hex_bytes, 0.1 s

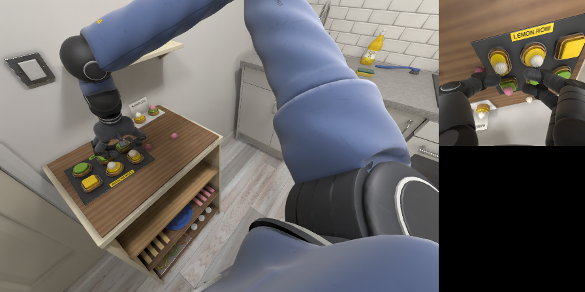R -360 479 455, -24 95 19, -83 -10 -54, 38, tips 0 -31 159, 15 30 160, -15 29 160. Base. Camera 564, 0 71 70, 100 0 0

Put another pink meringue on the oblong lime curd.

7D06DF8068088557A8C03800800800800800800800800800800800800
